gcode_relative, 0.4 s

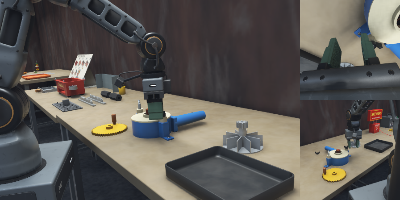R 448 48 88, 0 0 -100, 19 98 0, 41. Base. Camera 353 -709 279, 10 98 -20, 99 -12 -8

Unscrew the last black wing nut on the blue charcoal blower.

G91 G1 X42.3 Y5.0 Z0.3 A-0.3 B0.4 C-7.1 S40.1
